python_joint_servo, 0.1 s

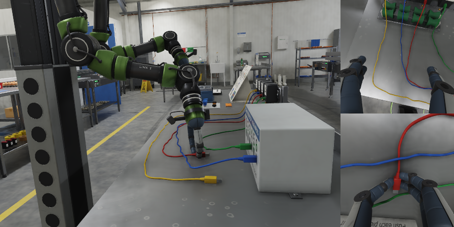R joints -9 4 74 -40 -75 -84, 496 -218 867, 6 4 -100, -24 97 2, 9, tips 0 -15 144, 12 12 146, -12 11 147. L joints 24 -15 119 46 -89 67, 458 280 1047, 50 8 -87, 12 -99 -2, 126, tips 0 75 145, 12 -74 147, -12 -74 147. Torso joints 829. Base. Camera 555 -1018 1160, -17 96 -20, 99 16 -6
right.servo_j([-0.162, 0.068, 1.292, -0.697, -1.304, -1.460])
right.gripper.move(0.009)
right.move_thumb(0.000, -0.015, 0.144)
right.move_index(0.012, 0.012, 0.146)
right.move_middle(-0.012, 0.011, 0.147)
left.servo_j([0.410, -0.264, 2.069, 0.796, -1.545, 1.168])
left.gripper.move(0.126)
left.move_thumb(0.000, 0.075, 0.145)
left.move_index(0.012, -0.074, 0.147)
left.move_middle(-0.012, -0.074, 0.147)
torso.move(0.829)
base.move(0.000, 0.000, 0.000)

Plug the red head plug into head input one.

right.servo_j([-0.160, 0.064, 1.295, -0.697, -1.302, -1.459])
right.gripper.move(0.000)
right.move_thumb(0.000, 0.004, 0.136)
right.move_index(0.012, -0.001, 0.140)
right.move_middle(-0.012, -0.005, 0.140)
